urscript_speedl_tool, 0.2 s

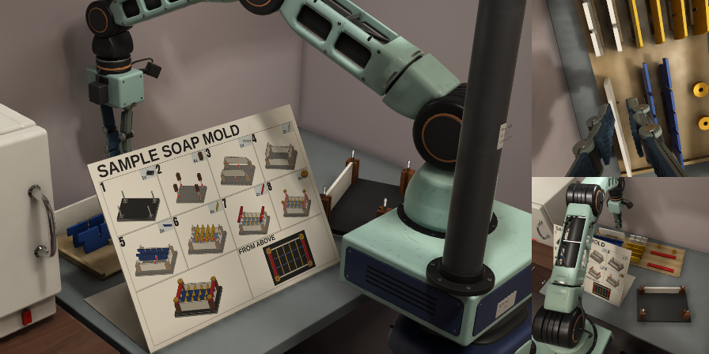R -262 672 1461, 1 100 0, 78 -1 -63, 19. Base. Camera 796, 1 43 90, 100 -3 0

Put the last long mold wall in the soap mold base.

speedl(in_tool([-0.194, -0.061, 0.084, 0.00, -0.01, 0.14]), a=5)
rq_move(220)
set_base([0.000, 0.000, 0.00])
